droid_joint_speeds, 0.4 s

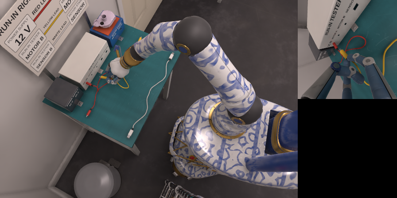R joints 13 39 -4 112 -83 -27 -109, 617 -57 83, 58 26 -77, -80 4 -60, 14, tips 0 28 101, 8 3 145, -8 3 145. Torso joints 539. Base. Camera 291 287 1021, 11 -30 -95, -96 -29 -2

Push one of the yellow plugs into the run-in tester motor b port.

[0.01, 0.15, -0.03, -0.10, 0.35, 0.17, 0.11, 1.00, 0.000, 0.000, 0.000, 0.000, 0.000, 0.000, 0.000, 0.000, 0.000, 0.000, 0.000, 0.000, 0.000]
